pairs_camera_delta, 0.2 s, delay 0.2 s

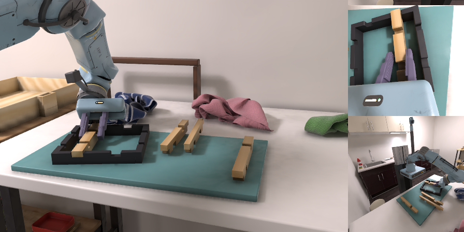R -189 39 788, -1 78 -63, -100 2 3, 27. Camera 294, -3 -96 -29

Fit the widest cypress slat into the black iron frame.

position x=-2 y=-7 z=-2 grip=+8
